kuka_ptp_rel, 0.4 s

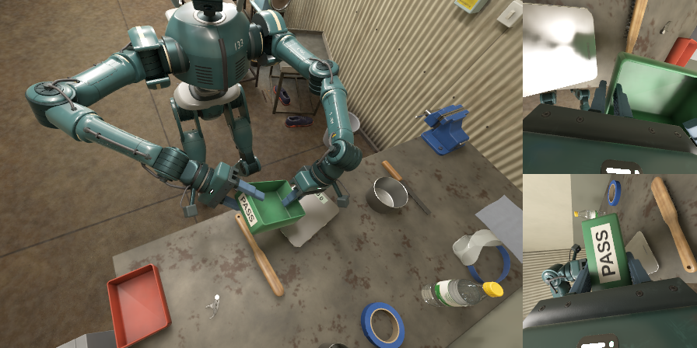R joints 110 47 -110 94 121 -20 52, 612 -105 219, 58 70 -41, -1 -49 -87, 54. L joints 101 6 -101 35 -49 80 -153, 624 10 150, -2 -49 -87, 1 -87 49, 14. Torso joints 361. Camera 810 -242 765, -41 30 -86, 43 90 11

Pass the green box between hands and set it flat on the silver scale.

R: GRIP(44.3)
L: GRIP(1.2)
